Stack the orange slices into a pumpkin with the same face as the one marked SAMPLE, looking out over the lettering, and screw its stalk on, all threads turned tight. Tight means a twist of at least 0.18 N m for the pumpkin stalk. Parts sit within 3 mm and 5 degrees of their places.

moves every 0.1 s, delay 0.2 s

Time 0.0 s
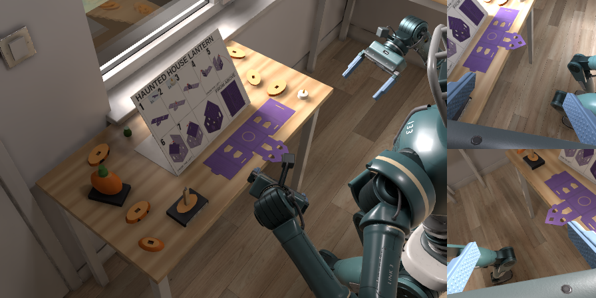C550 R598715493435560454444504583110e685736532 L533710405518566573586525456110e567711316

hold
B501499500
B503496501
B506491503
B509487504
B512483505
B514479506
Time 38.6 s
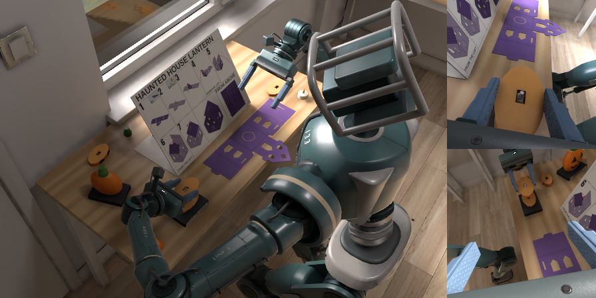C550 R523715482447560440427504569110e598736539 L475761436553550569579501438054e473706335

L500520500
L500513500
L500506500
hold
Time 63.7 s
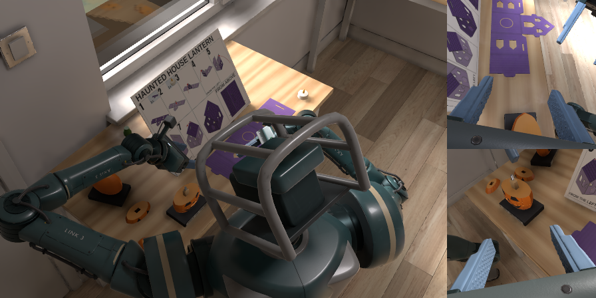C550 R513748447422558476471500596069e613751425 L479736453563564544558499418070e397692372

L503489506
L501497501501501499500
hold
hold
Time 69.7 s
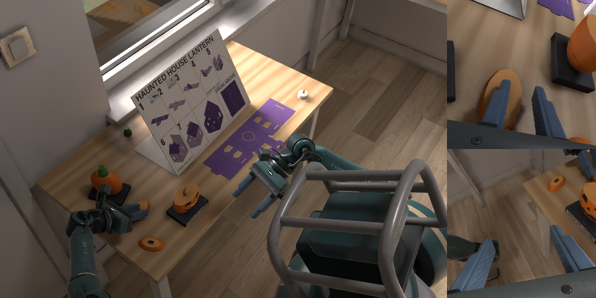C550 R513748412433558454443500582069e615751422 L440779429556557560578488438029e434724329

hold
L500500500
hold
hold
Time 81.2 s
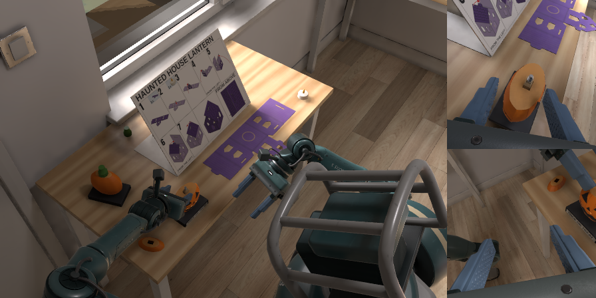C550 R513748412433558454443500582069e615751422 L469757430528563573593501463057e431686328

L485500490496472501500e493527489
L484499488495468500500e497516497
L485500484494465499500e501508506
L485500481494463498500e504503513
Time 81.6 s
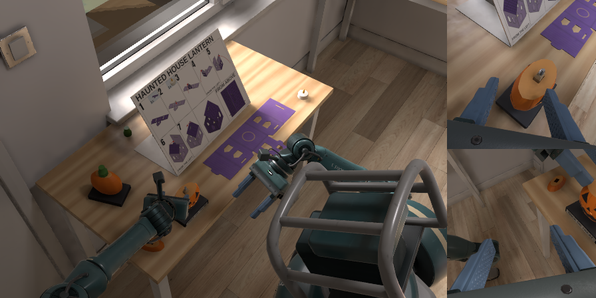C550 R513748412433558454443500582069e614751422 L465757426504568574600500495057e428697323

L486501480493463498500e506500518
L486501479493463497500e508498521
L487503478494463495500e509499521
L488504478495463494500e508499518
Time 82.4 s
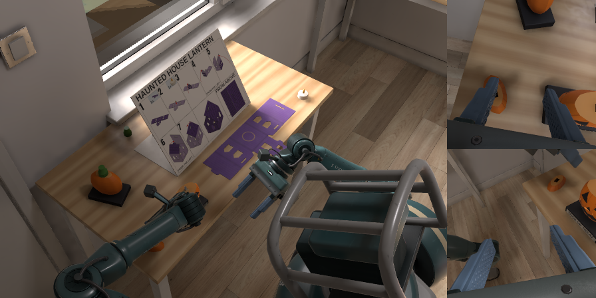C550 R513748412433558454443500582069e615751422 L453760409451581532554499584057e434699336

L496520491499484497500
L498511496500492499500
hold
hold
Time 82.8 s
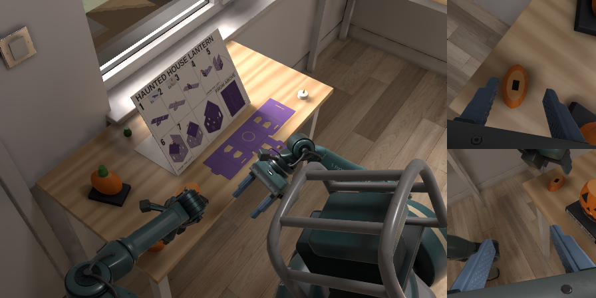C550 R513748412433558454443500582069e615751422 L451769404449585513524500597057e435705339

hold
L498502496496501501500
L495505492492501501500
L491510487487500503500
L488512483483500504500
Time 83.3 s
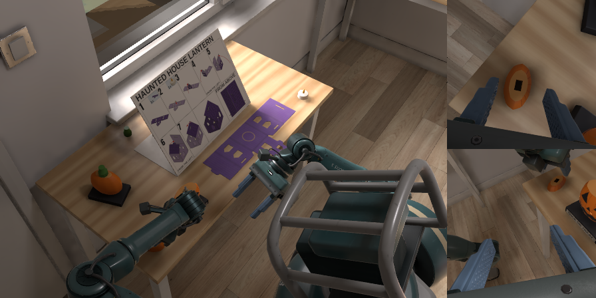C550 R513748412433558454443500582069e615751422 L450770403448585510524504597057e435705340

L489512485485501504500
L492510490490501503500
L496509495495500502500
L499507499
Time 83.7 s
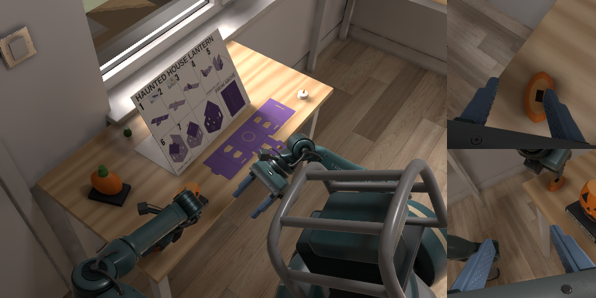C550 R513748412433558454443500582069e615751422 L446775397444582493524524594057e437706342

L500504500
L501502501
L501501502502500499500
L500502502504500499500
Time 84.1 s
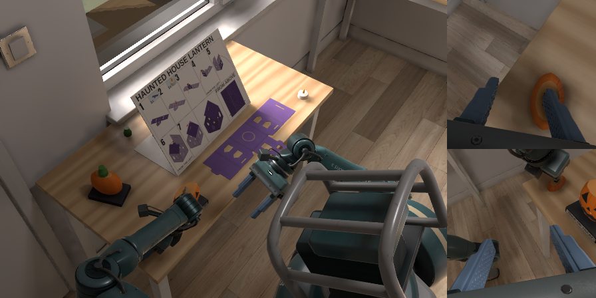C550 R513748412433558454443500582069e615751422 L445777396443581491523527593057e438707343

L499504501509500498500
L500507500514500497500
L500508500516500496500
L500508500515500496500e490502480
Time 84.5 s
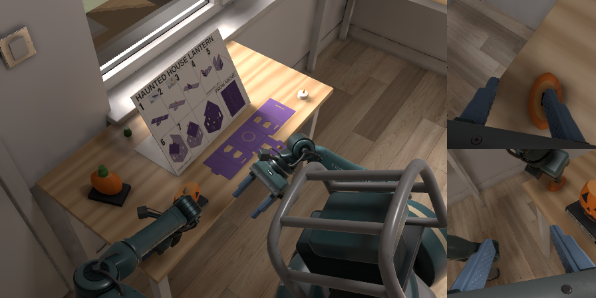C550 R513748412433558454443500582069e615751422 L446779397445583498524518595057e435708338

L500505500510500498500
hold
hold
L497500500500504499500
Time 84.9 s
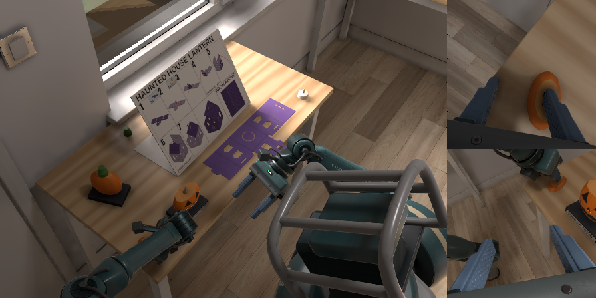C550 R513748412433558454443500582069e615751422 L446781396448585513524500597057e432709333

L494500501500508499500
L488500502500516500500
L484500504499523500500
L479501506499529500500
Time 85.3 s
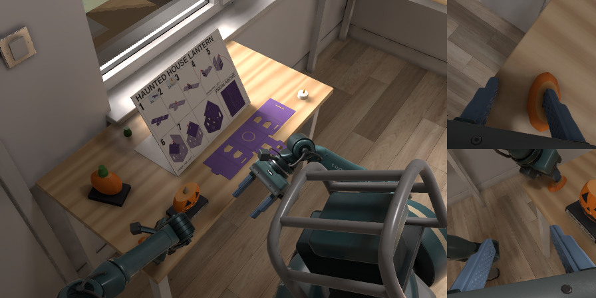C550 R513748412433558454443500582069e614751422 L444781397450585517532500595057e430708329

L478501508500532500500
L478502508500534500500e493491471
L478502509499534501500
L479502510499534501500
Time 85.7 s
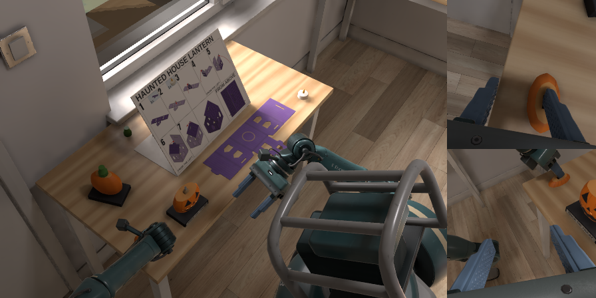C550 R513748412433558454443500582069e615750422 L436781400462585536568499573057e426705316

L481503510499534500500
L484503510499532500500
L486503509499528500500
L488502509499527500500
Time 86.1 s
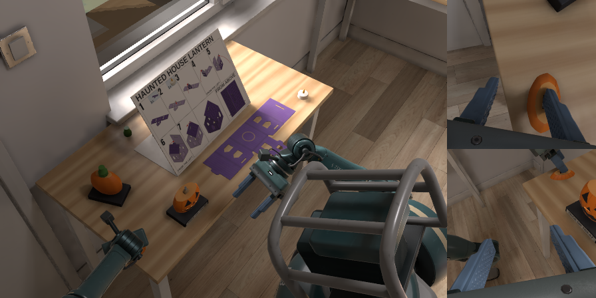C550 R513748412433558454443500582069e615750422 L429781404483585550595499532057e425702310

L489502509499527500500
L489501510500527500500e501516506
L491501511500529500500e503527506
L491501511500531500500e505529514
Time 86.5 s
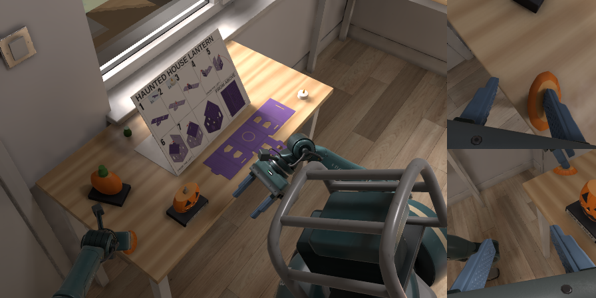C550 R513748412433558454443500582069e615750422 L423781408504585552600499494057e425704311

L492501510500531500500
L494500508500529500500
L496500506501522501500
L497500504501515501500
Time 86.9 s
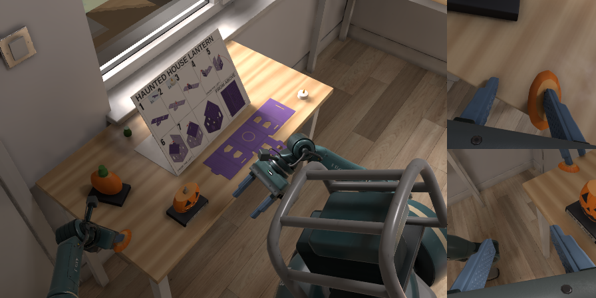C550 R513748412433558454443500582069e615750422 L419782412525585546589499454057e428714320

L499500502500508501500
hold
hold
L498500499500500500500
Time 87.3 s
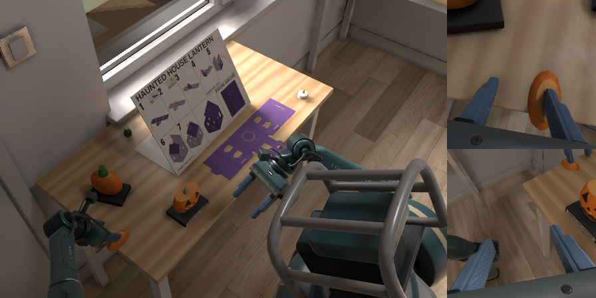C550 R513748412433558454443500582069e615750422 L419781414534585541578499438057e430715325

L497500497500501500500
L496500495500502500500
L495501493500502500500
L495501494500502500500
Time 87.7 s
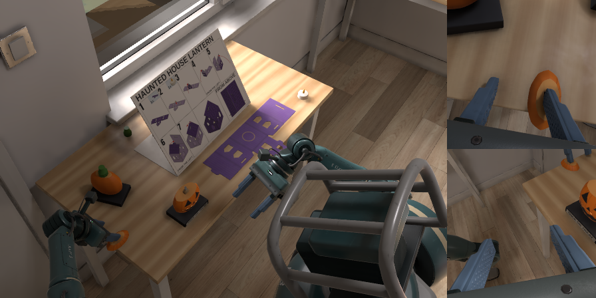C550 R513748412433558454443500582069e615750422 L418781413534585541578500437057e430715325

L497501496500502500500
L498500498
L499499499
L500496499
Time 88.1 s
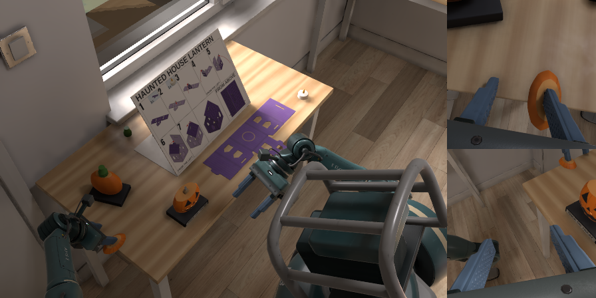C550 R513748412433558454443500582069e615750422 L416781411535585540576500435057e430716324

L500492500
L501490499502500499500
L504491497505499496500
L509495490513499489500
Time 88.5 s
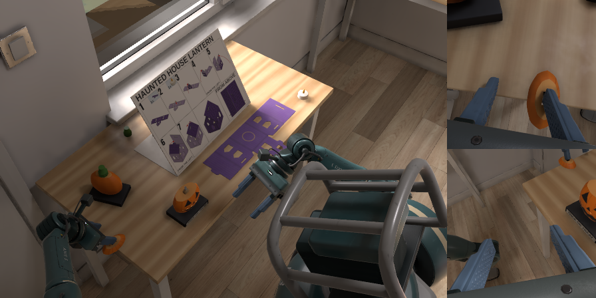C550 R513748412433558454443500582069e615750422 L416779411535585540576500435057e429715323

L512498484520498483500
L510499484520498484500
L507498489516498488500
L504498495509499493500
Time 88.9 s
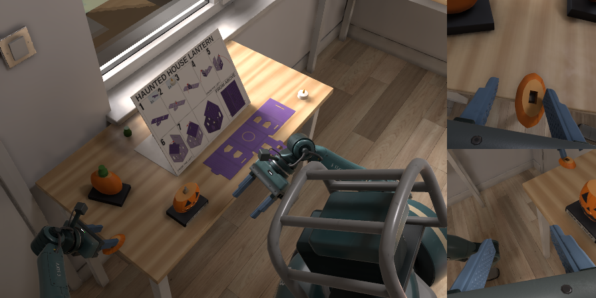C550 R513748412433558454443500582069e615750422 L420777406547568557577499437057e428721309

hold
hold
hold
hold
